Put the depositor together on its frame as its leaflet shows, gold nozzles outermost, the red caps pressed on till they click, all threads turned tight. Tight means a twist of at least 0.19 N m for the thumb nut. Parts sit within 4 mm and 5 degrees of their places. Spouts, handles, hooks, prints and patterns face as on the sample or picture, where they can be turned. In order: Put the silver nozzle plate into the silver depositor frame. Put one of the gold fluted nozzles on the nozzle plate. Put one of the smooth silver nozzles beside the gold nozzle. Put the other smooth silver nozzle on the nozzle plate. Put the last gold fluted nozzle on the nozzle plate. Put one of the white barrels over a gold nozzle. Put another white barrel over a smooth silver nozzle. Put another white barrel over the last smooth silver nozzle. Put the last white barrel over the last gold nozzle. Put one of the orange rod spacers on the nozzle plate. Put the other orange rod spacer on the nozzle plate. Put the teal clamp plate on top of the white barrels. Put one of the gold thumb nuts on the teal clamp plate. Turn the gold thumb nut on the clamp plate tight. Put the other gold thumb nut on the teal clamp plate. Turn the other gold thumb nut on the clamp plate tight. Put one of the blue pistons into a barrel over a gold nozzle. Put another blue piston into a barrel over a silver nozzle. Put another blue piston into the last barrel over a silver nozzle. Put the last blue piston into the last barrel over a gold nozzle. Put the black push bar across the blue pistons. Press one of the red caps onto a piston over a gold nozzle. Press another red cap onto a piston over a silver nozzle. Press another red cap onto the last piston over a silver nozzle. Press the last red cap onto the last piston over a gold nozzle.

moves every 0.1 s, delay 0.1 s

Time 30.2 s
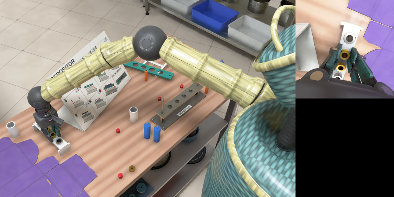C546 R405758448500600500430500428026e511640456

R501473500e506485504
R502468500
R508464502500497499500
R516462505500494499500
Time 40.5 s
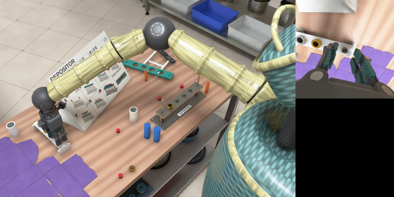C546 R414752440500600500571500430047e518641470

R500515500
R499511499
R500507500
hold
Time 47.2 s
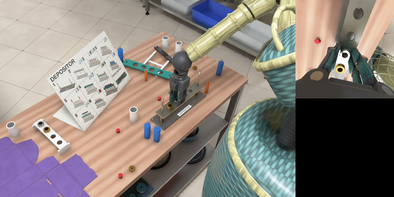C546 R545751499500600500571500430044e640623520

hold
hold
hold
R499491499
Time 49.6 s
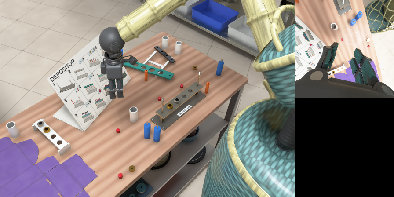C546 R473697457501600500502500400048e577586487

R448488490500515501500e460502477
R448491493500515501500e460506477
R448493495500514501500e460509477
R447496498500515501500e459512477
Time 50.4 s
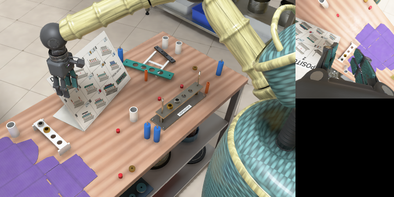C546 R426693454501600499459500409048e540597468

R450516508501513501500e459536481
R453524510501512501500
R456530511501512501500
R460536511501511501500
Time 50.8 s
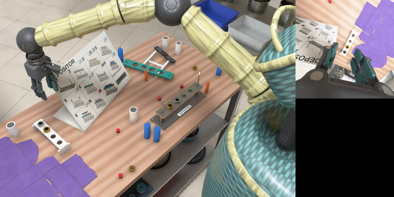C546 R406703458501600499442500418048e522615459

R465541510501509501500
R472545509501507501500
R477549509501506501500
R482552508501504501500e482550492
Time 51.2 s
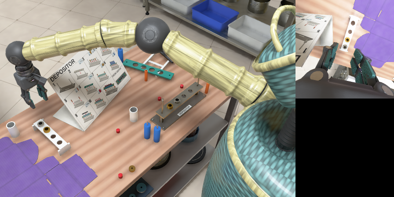C546 R392721461501600499433500426048e509637452

R487553507501503501500e485547494
R492551505e490541496
R496547503501501501500
R498536502
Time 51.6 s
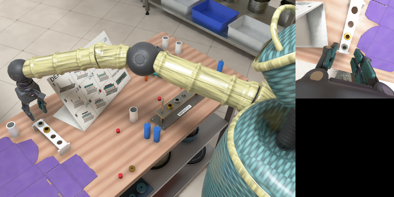C546 R388743463500600499430500428048e504656450

R499523502
R500510502
hold
hold
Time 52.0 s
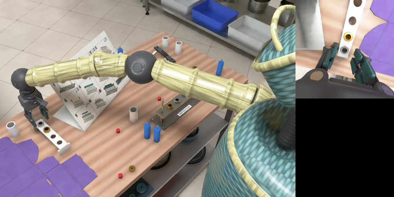C546 R388749463500600500430500428048e504660449

R500500500
R500501500
R500506500
R500511500
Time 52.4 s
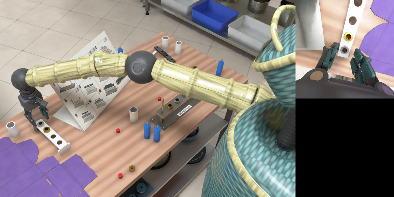C546 R388750463500600500430500428048e503661449

R500516500500501499500
R500517500
R500514499500500500500
R500510500
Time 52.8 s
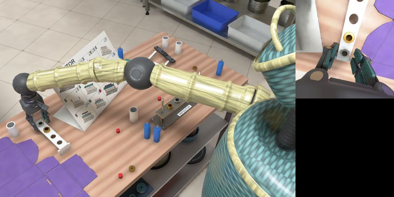C546 R388757463501600500430500429048e503667447

hold
hold
R500499500500500500460
R500500500500500500460
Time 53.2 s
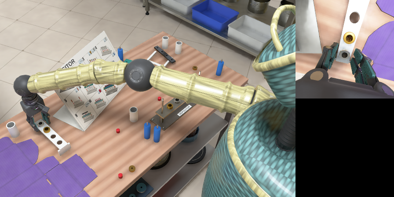C546 R388758463500600500430500429047e502668447

R500500500500500500460
R500500500500500500470
hold
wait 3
R501500500
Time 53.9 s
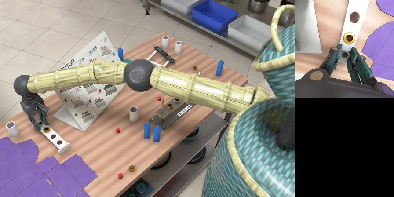C546 R388758463500600500430500429026e502668447

hold
hold
hold
R500491500
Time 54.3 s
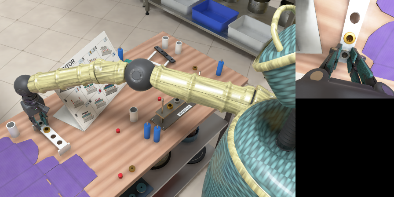C546 R388758463500600500430500429026e503668447

R500482500
R501472500
R502469499
R501466499
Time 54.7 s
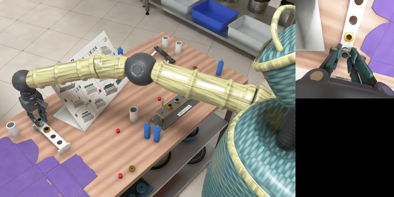C546 R388748464500600500430500429026e504659449

R502466499500499500500e506476506
R506462499500498500500e508469509
R510458498500498500500e510463511
R515453496500497500500
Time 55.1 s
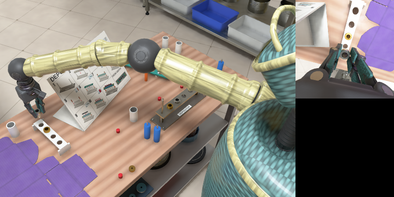C546 R390732463500600500431500427026e507645452

R520452494499495499500
R527454494499494499500
R534459494499492499500
R540464493499490500500e535449521
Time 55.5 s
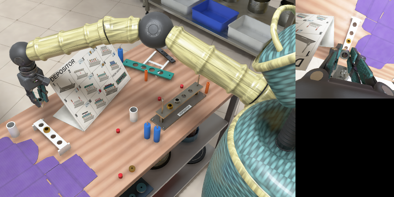C546 R401712460500600500438500421026e518622458

R544468493500489500500e538453522
R548474494500489499500
R550480494499488498500
R552486496499487499500
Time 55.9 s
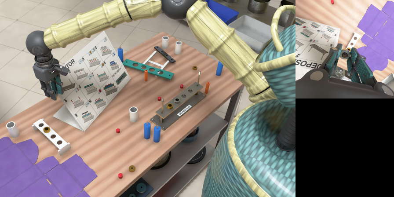C546 R422701457500600501453500412026e535602467

R554490498499487499500e543472523
R555494500499486499500e542478524
R554497502500486499500e541482523
R554501503500486499500e542485524
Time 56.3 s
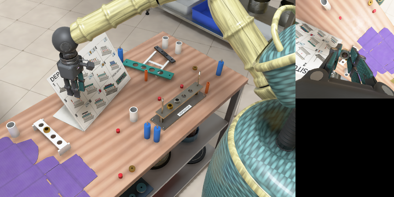C546 R445697457499600500471500404026e554591476

R554504505500486499500e541489524
R554506508500486499500
R554508511499486499500
R553509512499486498500e542500524
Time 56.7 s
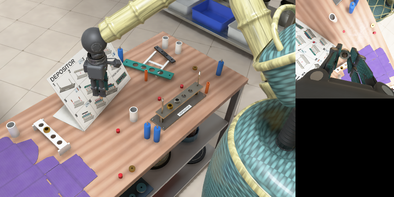C546 R468699460499600500492500400026e573586486

R552511514500485499500e542503524
R551512516500486499500e543504523
R551512517500486499500e543506523
R550512519500486499500e544508522
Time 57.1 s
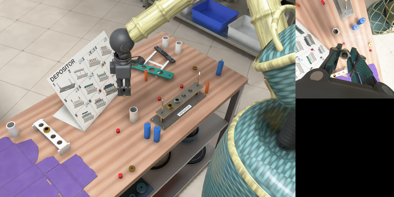C546 R491704466499600500514500401026e593588496

R548513521500486499500e545511521
R547514523500486499500e546514520
R547514524500487499500e547516519
R546515526500487499500e548517518
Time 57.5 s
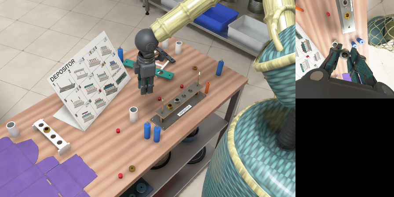C546 R512710475499600500534500406026e614594504

R544516527501487499500e548519516
R543516528501487499500e548522514
R542517529500488499500e548523513
R540519531500488499500e547525511
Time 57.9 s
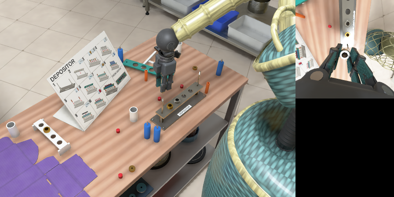C546 R531717487500600500551500414026e636603511

R539521532501488499500e545527509
R537524532501488499500
R535526531500489500500
R529530528500491500500e531528505
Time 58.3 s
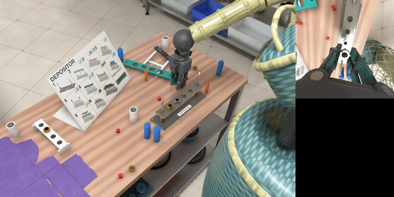C546 R547727501499600499566500425026e655616514

R523532524501493499500e521525506
R514527515501495499500
R506519507
R501509501
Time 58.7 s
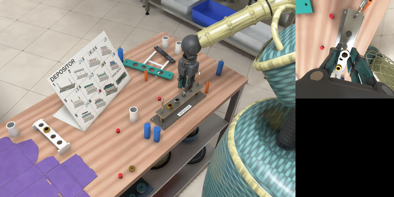C546 R554739508500600499572500430026e660624516

hold
hold
hold
hold
hold
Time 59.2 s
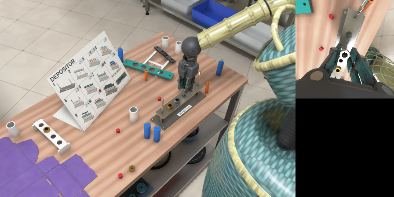C546 R554739508500600500571500430026e660624516

R499499499
hold
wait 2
R500506499
R500512499501500500500
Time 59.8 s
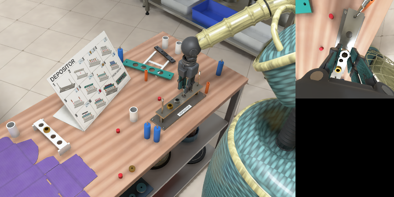C546 R554739508500600500571500430026e659624516

R500513499
R500511500
R500513499
R500517499e494509505
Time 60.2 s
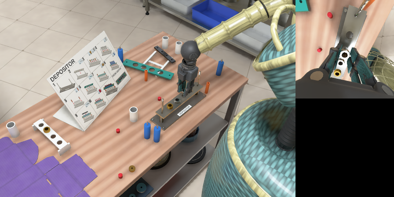C546 R554745508500600501571500430026e656625517

R499516500
R500511500
R500505499
hold
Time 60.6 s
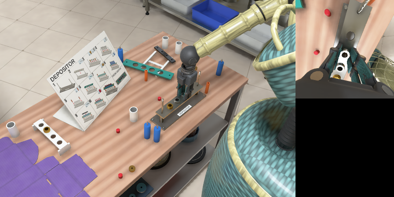C546 R554751508500600500571500430026e654627519

hold
R500500500
R500500500500500500518
hold
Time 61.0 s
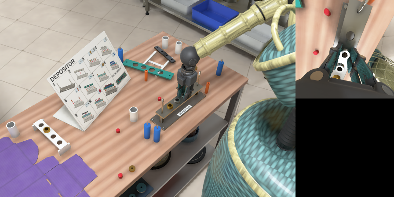C546 R554751508500600500571500430027e654627519

hold
hold
hold
hold
R499491499
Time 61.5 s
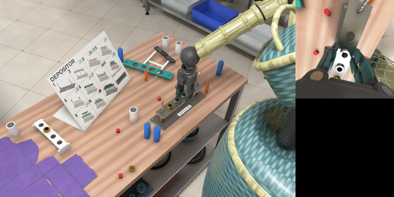C546 R554751508500600501571500430044e654627519

R498482498
R496471495500501500500
R493464491500502500504e506487493
R485460484500503500500e497482493
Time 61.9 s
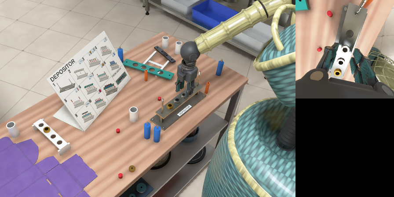C546 R553740506500600501570501429046e657622516

R479461477500504500500e485476493
R473465471500505499500e473473494
R468471467500506499500e465473495
R465478466499507500500
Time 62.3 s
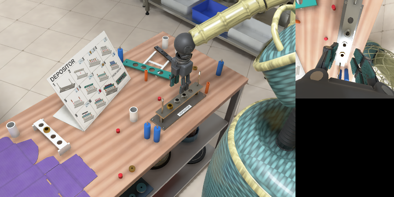C546 R542725494501600501565500424048e646611514

R462484466499508501500
R460488466500508501500e449478491
R459491467500508500500e447482491
R457494468499508500500e446485490
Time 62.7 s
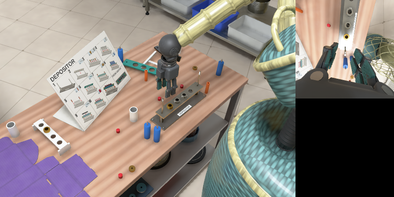C546 R525719480501600501555501417048e624601510

R456496470499508501500e446487488
R455498471499509501500e446490486
R453499473500509501500e446493485
R452502475500508501500e447497484
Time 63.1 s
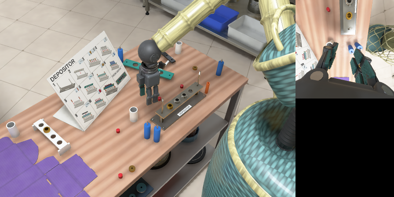C546 R505718467501600501544500410048e600596504

R451503477500508501500e448500483
R451504479499509501500e450502483
R451505481499509501500e452505483
R449506483500509501500e453508482
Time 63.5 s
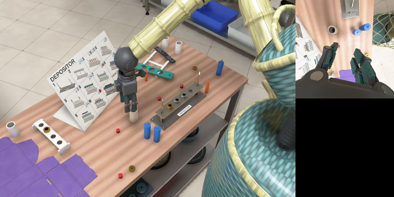C546 R484719458501600500532500405048e577596496

R449507486500509501500e454510481
R448506488500508501500e456512482
R447507490500508501500e457515482
R447509493500509501500e459518482
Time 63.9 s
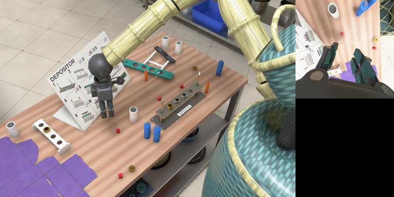C546 R462722452501600500520500402048e558602488

R447509495500509501500e461520482
R447510497500508501500e461522481
R448511499501508501500e462524481
R448512501501508501500
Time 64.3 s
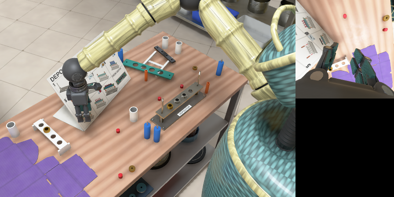C546 R439726450501600500507500400048e540611480

R447513502500508501500
R448515505500508501500
R450517506501508501500e466537479
R451520508501507501500
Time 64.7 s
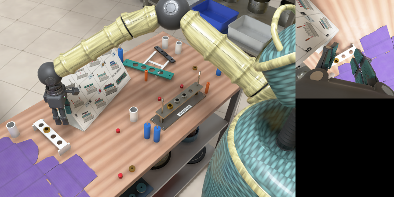C546 R416733451502600499495500400048e524626471

R453523509501507501500
R459528510501506502500
R467530508501505502500
R480526506
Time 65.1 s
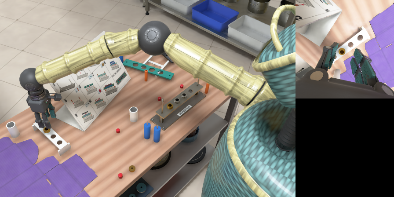C546 R399744454501600499487499401048e512645461

R492519505501501501500
R498510504
hold
hold
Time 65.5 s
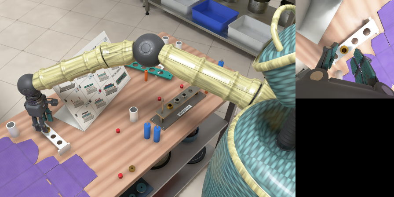C546 R396749455500600500486500401048e510650459

hold
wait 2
R501500502
hold
hold
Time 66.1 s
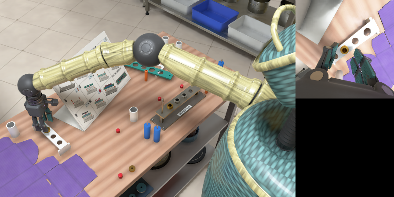C546 R397749456500600500486500401048e510650459

hold
R499506499
R499512499e499511501
R500516499
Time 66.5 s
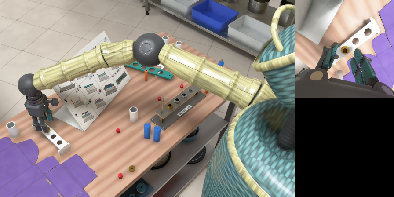C546 R396751456500600500486500401048e509652459

R500516500
R500514500
R500509500
R500504500
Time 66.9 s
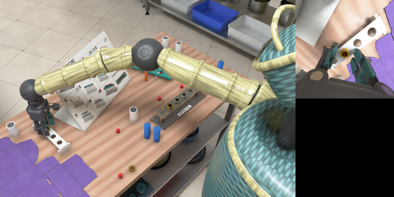C546 R396757456500600500486500401048e509656459

hold
R500500499500500500460
R500500499500500500460
R500500500500500500460
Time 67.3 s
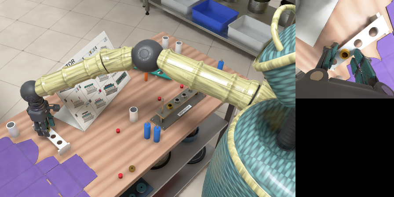C546 R396758455500600500486500401048e509656459

hold
hold
R501500499500500500460
hold
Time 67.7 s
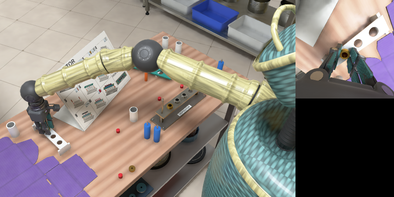C546 R396758456500600500486500401026e509656459

R500500500
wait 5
R500500499
hold
hold
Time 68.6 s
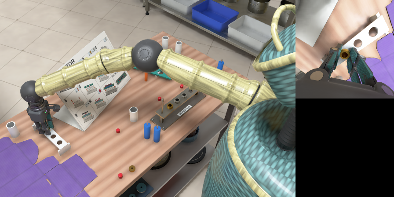C546 R396758455500600500486500401026e509656459

hold
R500492500
R500482500
R501472500
R502467500
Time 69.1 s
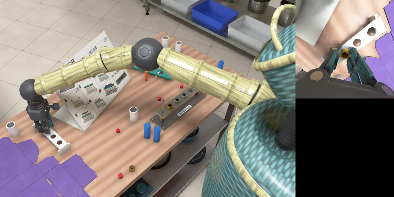C546 R396753455500600500486500401026e509651459

R503466500e507479505
R506465501e509478508
R513461502500498500500
R521456502500497500500
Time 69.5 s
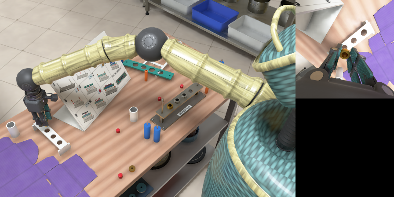C546 R398738456500600500486500401026e514639463

R531458504499495499500
R539464505499494499500e532460526
R545472508499493499500e537462529
R548478509500493499500e539465528
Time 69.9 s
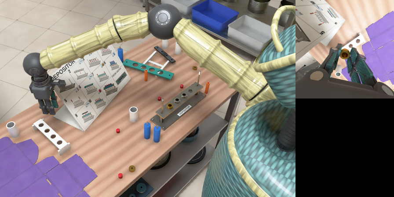C546 R413721457499600500494500400026e528621472

R551484509500492499500
R553489509499492499500
R553494512499492499500e542479527
R554497513500492499500e542484527
